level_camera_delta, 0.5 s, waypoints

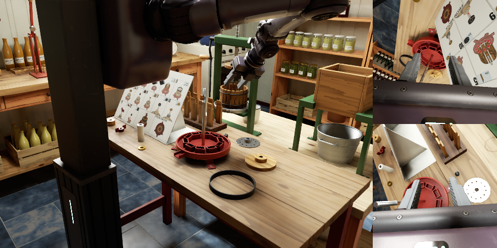R 179 302 1149, -39 75 53, 92 27 30, 48. L -113 319 1248, 25 89 -40, 45 26 85, 48. Base. Camera 564, 0 38 93, 100 -1 0

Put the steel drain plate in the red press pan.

R567676530512480479500 L425629451500553457500 B500500500
